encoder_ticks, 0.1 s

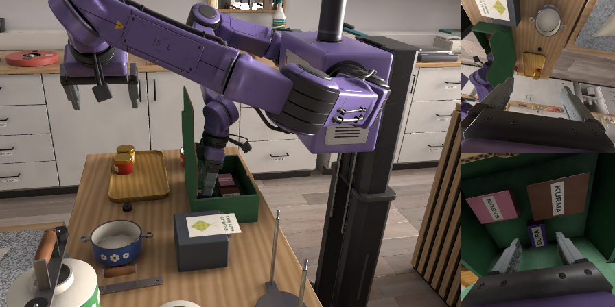R joints 110 6 57 114 -76 -67 123, 370 28 56, 19 1 -98, -4 100 0, 70. L joints 107 49 93 67 -13 -117 -24, 581 250 372, 0 -59 -81, 100 1 0, 94. Torso joints 748. Base. Camera 477 998 603, -16 -89 -42, -99 16 3
3304,2113,2701,3348,1178,1285,3450,70,3268,2606,3110,2808,1903,719,1771,94,748,0,0,2048

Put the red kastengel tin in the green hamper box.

3381,2165,2755,3399,1280,1236,3425,70,3268,2606,3110,2809,1903,720,1772,94,748,0,0,2048
